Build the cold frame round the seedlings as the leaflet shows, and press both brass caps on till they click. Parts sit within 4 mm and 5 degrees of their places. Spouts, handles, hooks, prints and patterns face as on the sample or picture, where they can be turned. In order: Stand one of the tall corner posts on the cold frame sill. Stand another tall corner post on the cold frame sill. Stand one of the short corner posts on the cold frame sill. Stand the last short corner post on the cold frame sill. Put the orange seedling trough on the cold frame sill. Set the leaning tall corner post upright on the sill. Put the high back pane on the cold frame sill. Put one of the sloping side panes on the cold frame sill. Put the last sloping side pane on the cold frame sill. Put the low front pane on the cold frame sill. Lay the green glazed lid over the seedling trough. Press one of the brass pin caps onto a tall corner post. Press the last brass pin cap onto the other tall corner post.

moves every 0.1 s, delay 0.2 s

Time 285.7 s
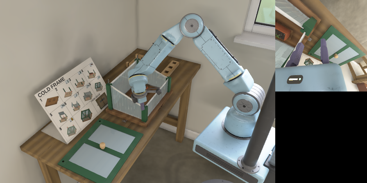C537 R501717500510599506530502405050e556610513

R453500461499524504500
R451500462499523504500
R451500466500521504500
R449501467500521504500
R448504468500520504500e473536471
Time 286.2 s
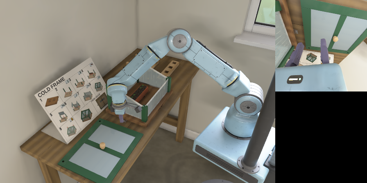C537 R476717478505600500485501401050e541620498

R453516474500517503500e473543474
R463534481500513502500e476548479
R477545488500508502500
R489546495
R497537500500501501500
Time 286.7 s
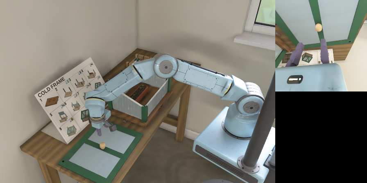C537 R451730463500600500454500411050e524645482

R500525501
R500514501
hold
hold
hold
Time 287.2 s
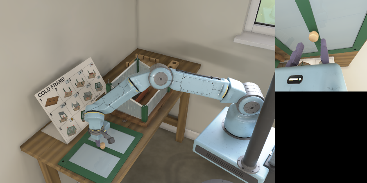C537 R451742463500600500453499412050e522653481

hold
R502504500
R503508500
R503514501500500499500
R502517503
R502516504
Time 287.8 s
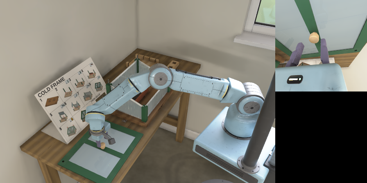C537 R451744463500600500453499412050e521654481

R502511503
R501507502
R500504501500500500460
R500502500500500500460
R500501500500500500460
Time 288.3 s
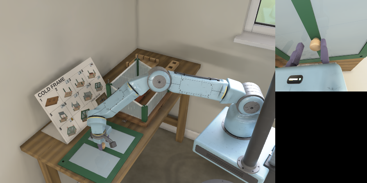C537 R452750465500600500453500412050e521657482

R500500500500500500463
hold
hold
R500499500
R500493500
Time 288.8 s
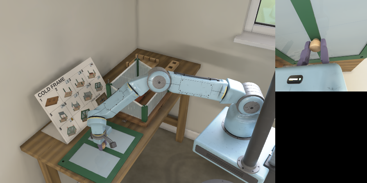C537 R452751465500600500453500412027e521658482

R500484500
R500469500
R500456500
R500445500
R500439500e512467502
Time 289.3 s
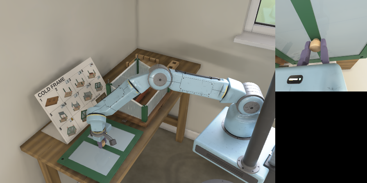C537 R452744465500600500453500412027e522653482

R500437500
R500436501
R502437502
R505440508
R513454524501500502500
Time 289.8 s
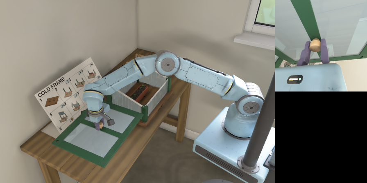C537 R452712465500600499453500411027e528635482

R521469540501501503500
R527484552502501503500
R529495555502501503500e529471534
R530500556502501503500e529476534
R530499556502501503500
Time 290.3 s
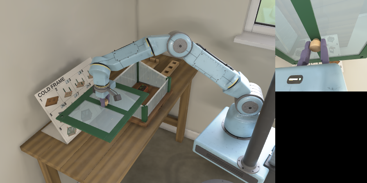C537 R462691483496600502453499412027e544614494

R530499555502501502500
R530499554502501502500
R529500555502501503500
R530499556502501503500
R530499556502501503500
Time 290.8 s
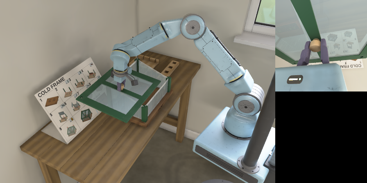C537 R478691513490599505452500413027e559605508

R530499556502501503500
R530499554502501503500e526495525
R529500553502501503500e525497525
R525505546501501503500e519500520
R519511536501501502500e512503517
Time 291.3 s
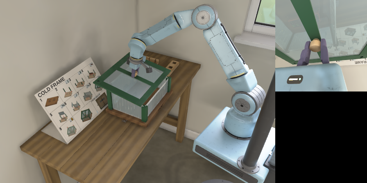C537 R493691540485598508450500413027e571601518

R511514521e504505511
R505514508
R501510500
R500506500
hold
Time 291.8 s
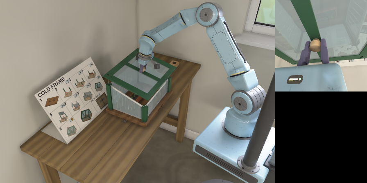C537 R502696557482598510449499414027e576603526

hold
hold
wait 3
R500501500
R500502500
R499504499
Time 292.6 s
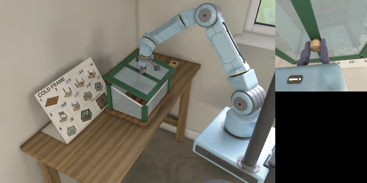C537 R502698557482598510449500414027e576604527

R499505499500500501500
R499506499
R500506500
R500506500
R500506500
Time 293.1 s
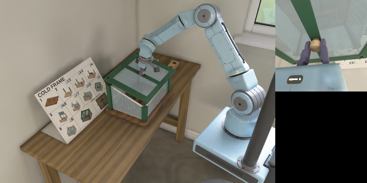C537 R501701556481598510449499414027e575605527

R501504500
hold
R500500500
hold
hold
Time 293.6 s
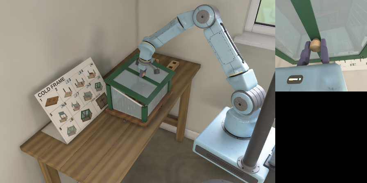C537 R502703556481598510449499414027e574606528

hold
R500501500501499500500
R500503500501499501500
R501506500501500503500
R502508500502500503500
R501509500502499503500
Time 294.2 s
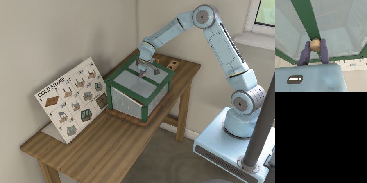C537 R501704556481598511450499413027e574606528

R500509500502499503500
R501509501502500503500
R500507500502500503500
R500504500
R500503500
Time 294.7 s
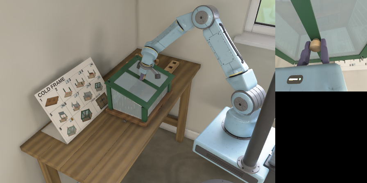C537 R502709557475596514450499413027e573606528

hold
hold
R500501500500500500517
hold
R500501500
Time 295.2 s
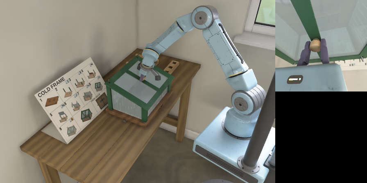C537 R502710557473595515450500413027e572607528

hold
R499498500
R499495498
R499488497
R499479497
